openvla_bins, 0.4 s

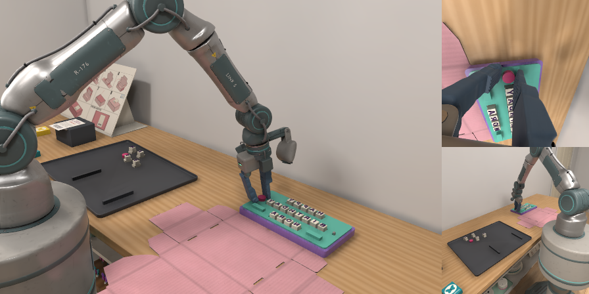R 127 136 1168, 17 87 45, 89 -33 31, 27. Base. Camera 1371, 2 -92 -38

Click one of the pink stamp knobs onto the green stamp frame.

129 123 127 128 128 128 76 128 128 128
